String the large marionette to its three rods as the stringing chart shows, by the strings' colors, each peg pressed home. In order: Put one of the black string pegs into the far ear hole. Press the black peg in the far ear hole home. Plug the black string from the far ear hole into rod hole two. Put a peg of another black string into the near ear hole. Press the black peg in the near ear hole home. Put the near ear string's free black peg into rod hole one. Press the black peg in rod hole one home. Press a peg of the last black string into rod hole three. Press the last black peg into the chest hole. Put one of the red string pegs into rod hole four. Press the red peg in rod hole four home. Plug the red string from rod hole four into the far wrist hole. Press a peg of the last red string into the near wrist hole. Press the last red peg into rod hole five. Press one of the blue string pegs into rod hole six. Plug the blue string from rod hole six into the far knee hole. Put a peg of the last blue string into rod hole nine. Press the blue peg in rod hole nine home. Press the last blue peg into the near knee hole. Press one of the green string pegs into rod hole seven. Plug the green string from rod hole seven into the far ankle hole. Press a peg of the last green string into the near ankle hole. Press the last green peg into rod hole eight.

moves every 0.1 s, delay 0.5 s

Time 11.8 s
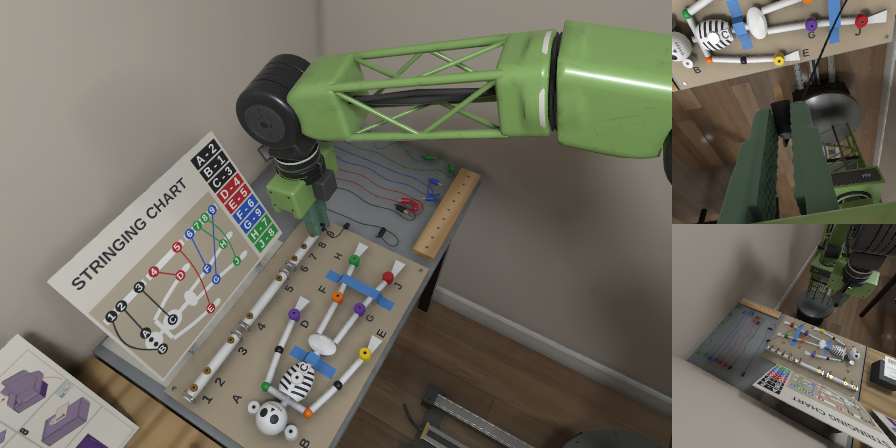C553 R489658361520597489551499586012e579570329

R475542462489513491500
R477546466488514491500
R480549470487514491500
R483553476486514491500
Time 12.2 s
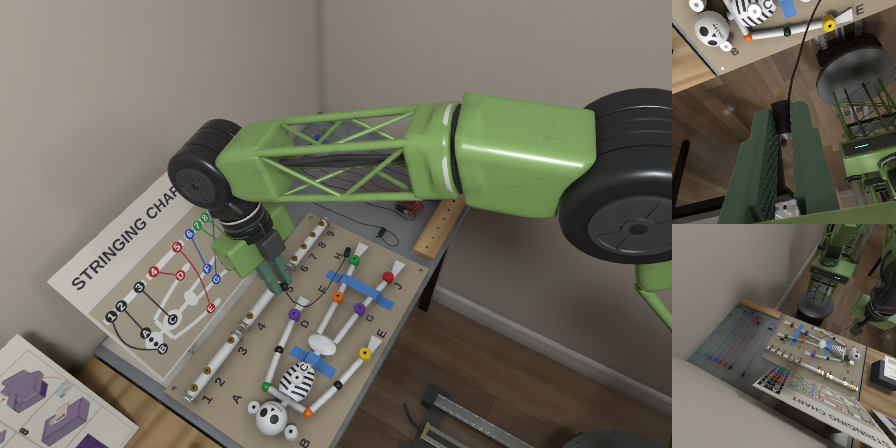C553 R475670341531591474565499576012e561586326

R487555482485515492500
R490556488485515493500
R494553494487514494500
R497548498489512495500
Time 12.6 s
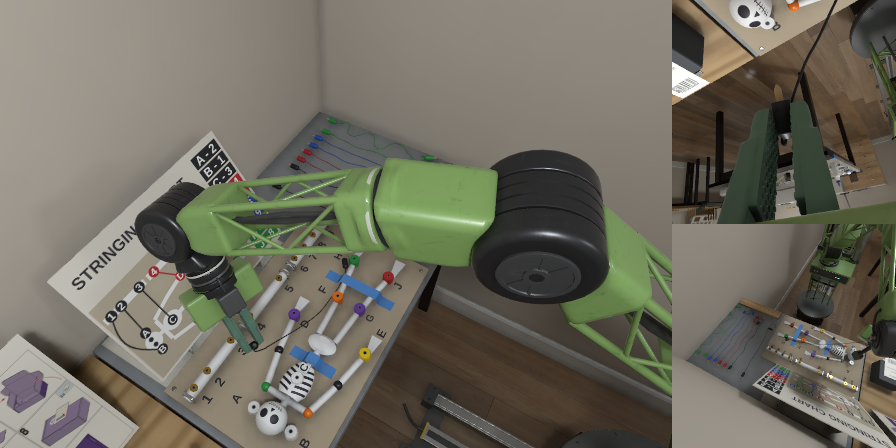C553 R465689324537580453579499561012e546605327

R499535501492508497500
R499522501495505499500
R500510500
R500503501499501500500
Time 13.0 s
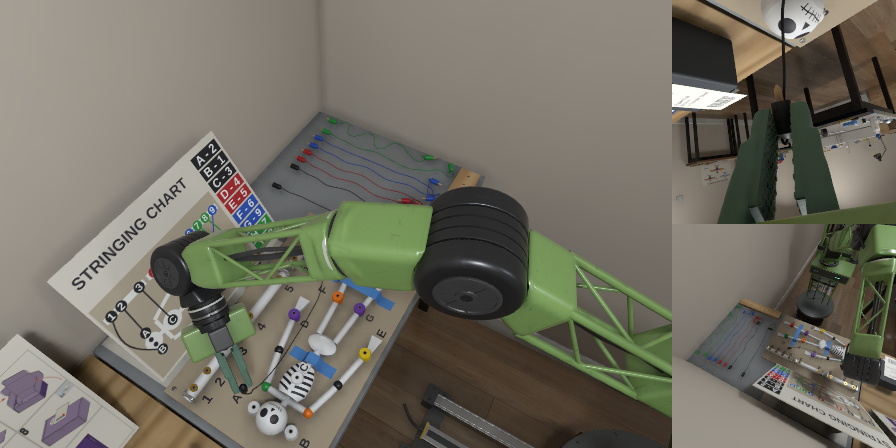C553 R459713317534563430590500544012e537623334

hold
hold
hold
hold
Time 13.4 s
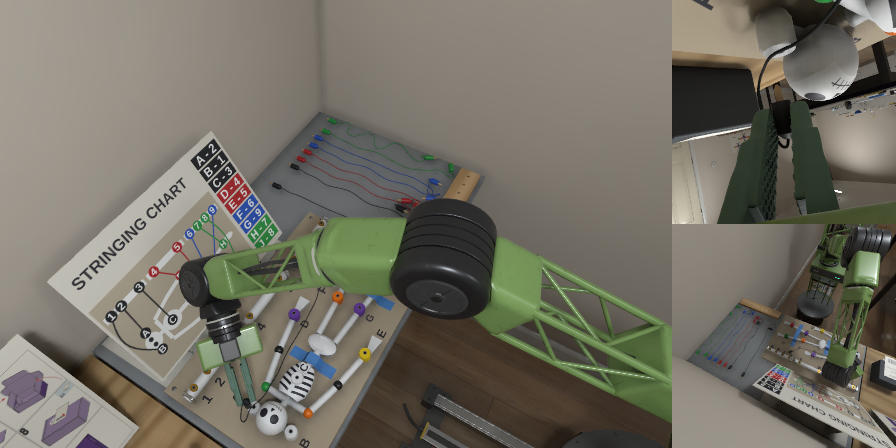C553 R459726316528554420594500534012e534631338

R504504501
R508508503
R506508503499500499500
R502506501
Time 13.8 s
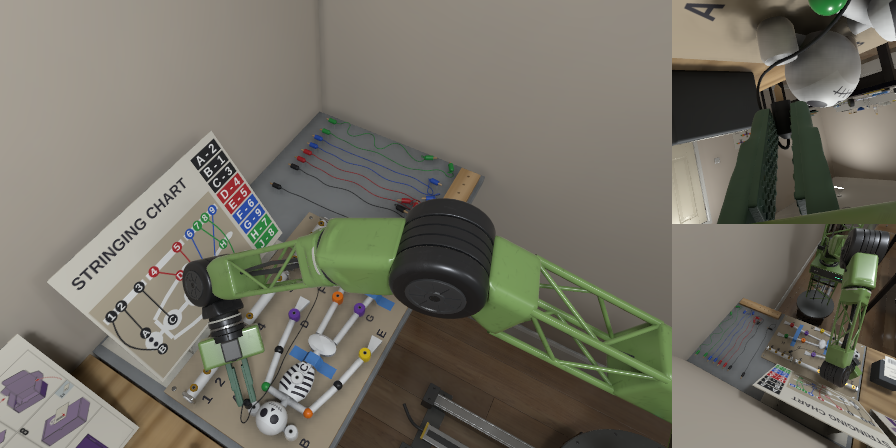C553 R459727317528553420594500533012e534631338

R498504501
R495501502
R493500503
R493500504
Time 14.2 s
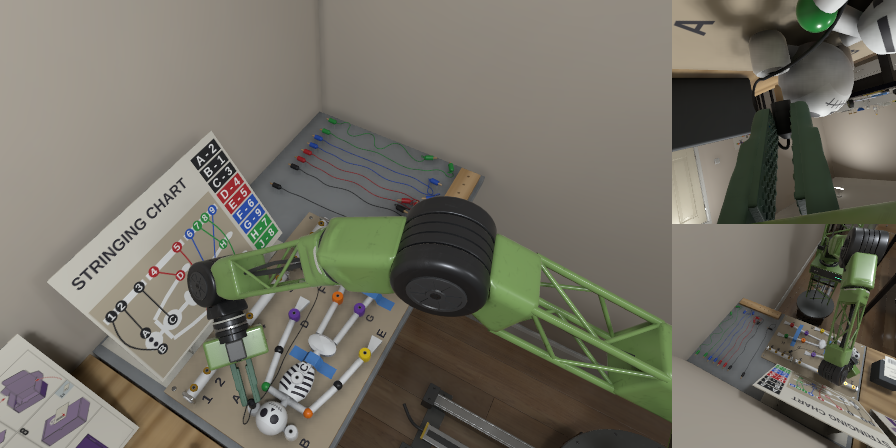C553 R461729318528552420594500533012e534631340

R494499504
R495500503
R497497502
R499494500
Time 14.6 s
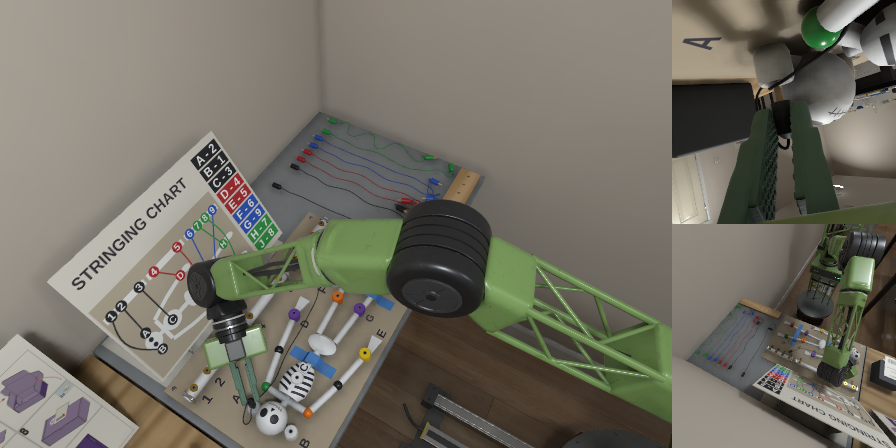C553 R459730318529552420594500533012e533634340

R504492493501500501500
R507493488
R505494492
hold
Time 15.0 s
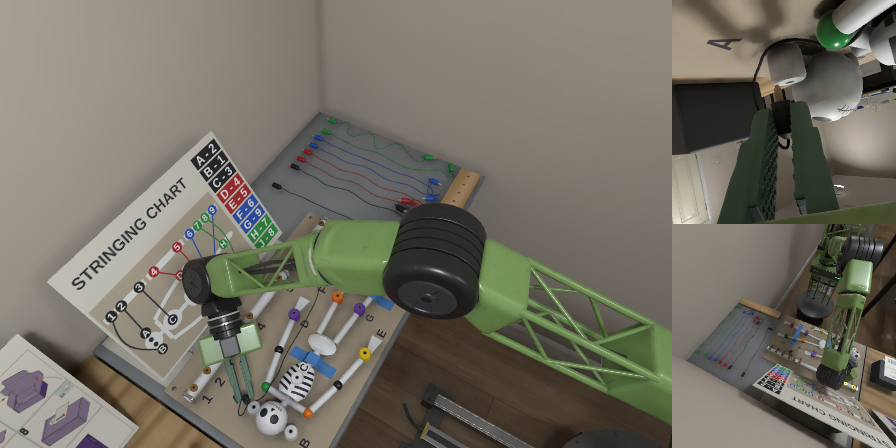C553 R457729320528552420594500533012e533636341

R500501500
hold
R500500500
hold
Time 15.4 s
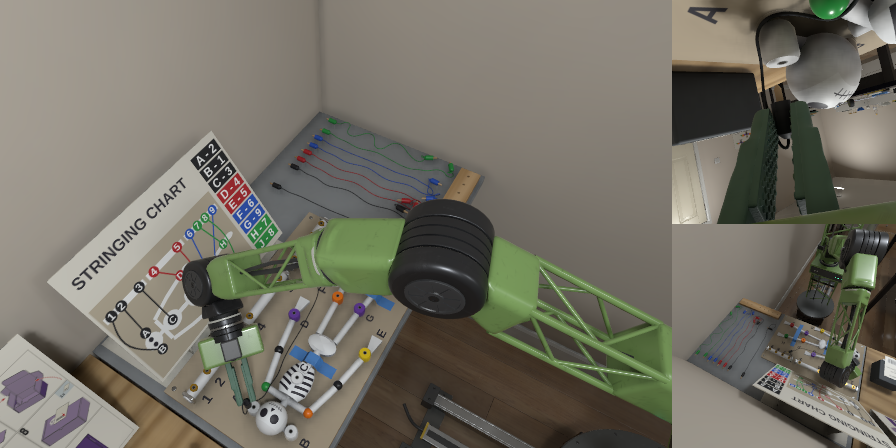C553 R459726316528553420594500533012e534631338

hold
R499500501
hold
hold
hold
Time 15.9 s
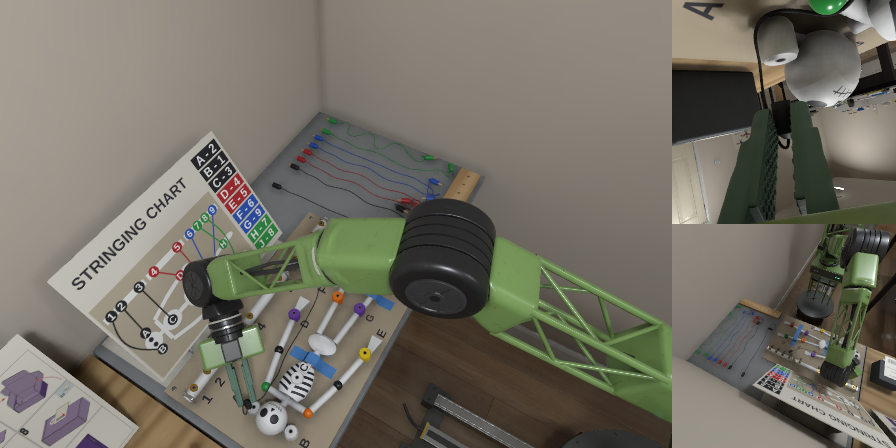C553 R459726316528553420594500533012e534631338

R503504502
R505508504
R504509503499500499500
R501509501
R500508500
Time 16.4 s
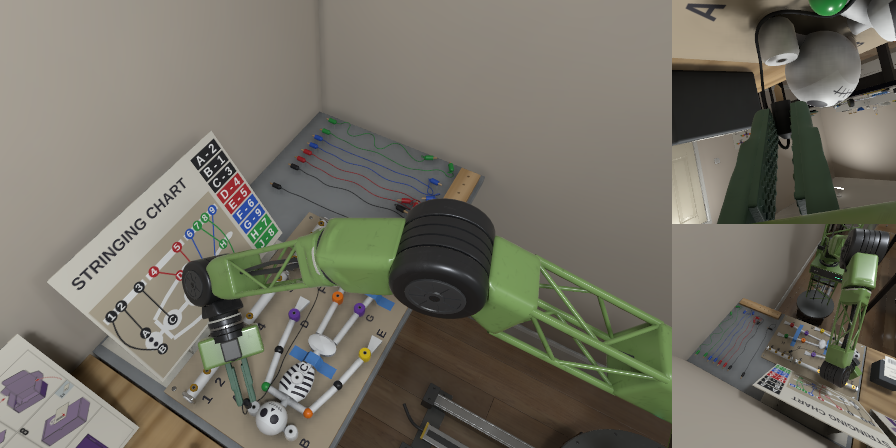C553 R459726317528553420594500533012e534631339

R500507500
R500508499
R500509499
R501509499
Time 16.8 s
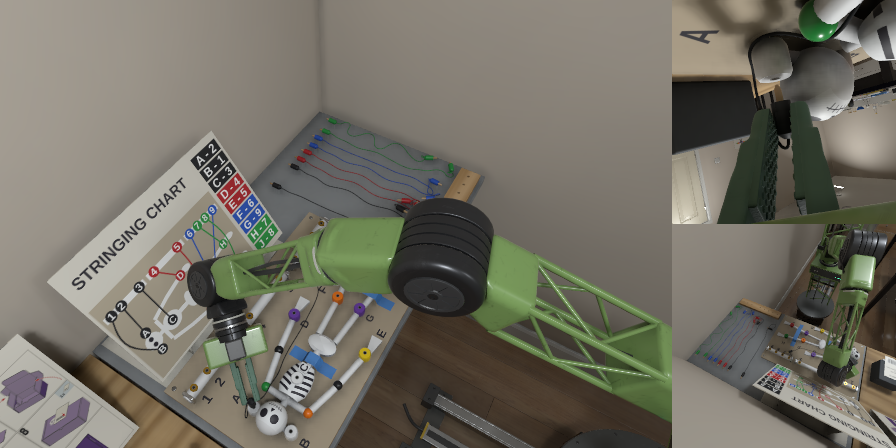C553 R460730318528552420594500533012e534633340

R501510499
R500509498
hold
R500505499
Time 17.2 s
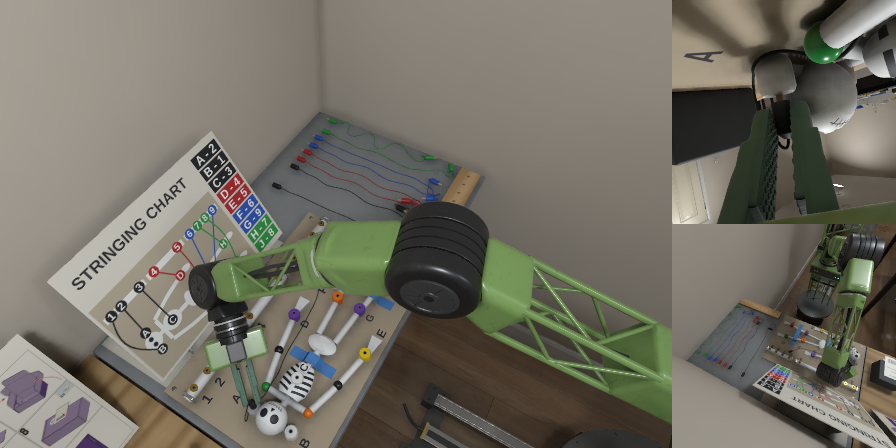C553 R460732318528552419594500533012e533635340

R500502499
hold
R500502499
hold
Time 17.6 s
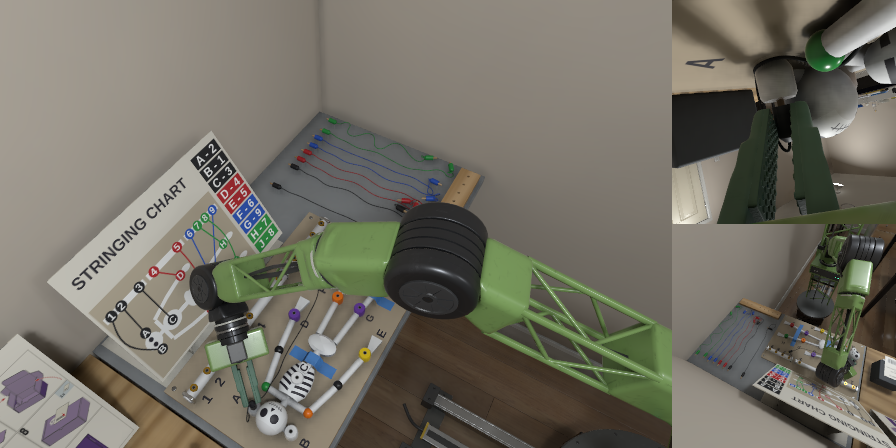C553 R460733318528551419594500533012e533635340

hold
R500500500500500500500
hold
hold
hold
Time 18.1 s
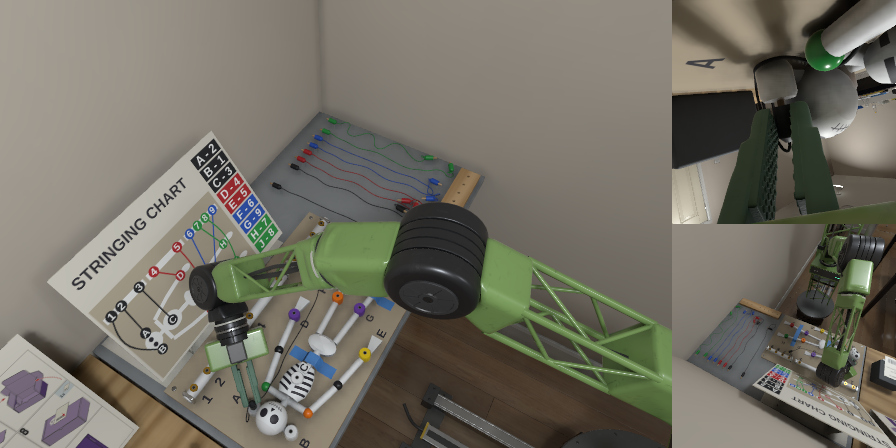C553 R460733318528552419594500533012e533635340

R500500500500500500510
R500500500500500500509
hold
hold
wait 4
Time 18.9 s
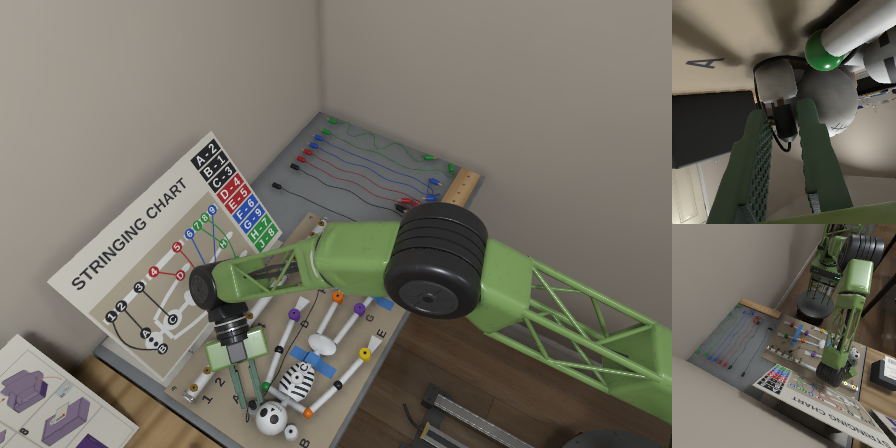C553 R460733318528552419594500533021e533635340

R500501499
hold
R500500500501500500500
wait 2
R499498504
R498493509501499501500
R496484516504496502500
